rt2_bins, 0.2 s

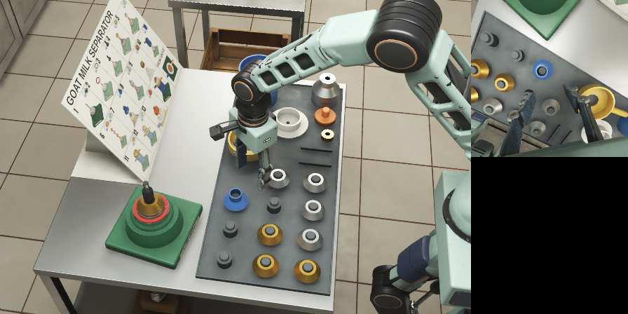R 500 -117 945, 0 1 -100, 71 -70 0, 69. Base. Camera 391 713 2028, 11 -62 -78, -99 -16 -2

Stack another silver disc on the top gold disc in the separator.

0 103 111 120 128 128 128 127 128 128 128
